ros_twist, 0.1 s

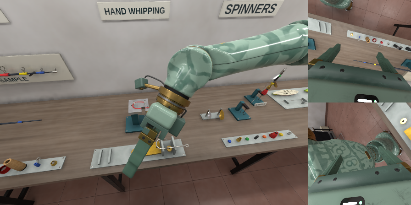R 284 1 261, -43 54 -73, 69 -33 -65, 110. L 374 431 283, 0 0 -100, 0 100 0, 110. Base. Head -8 45. Camera 176 -11 525, 70 -10 -71, -14 -99 0

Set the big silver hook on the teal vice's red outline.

right_twist: {linear: {x: 0.082, y: -0.170, z: -0.109}, angular: {x: -0.48, y: -0.83, z: 0.71}}
right_gripper: {position: 0.110}
left_twist: {linear: {x: 0.000, y: 0.000, z: 0.000}, angular: {x: 0.00, y: 0.00, z: 0.00}}
left_gripper: {position: 0.110}
cmd_vel: {linear: {x: 0.000, y: 0.000}, angular: {z: 0.00}}
head: {pan: 0.00, tilt: 0.00}
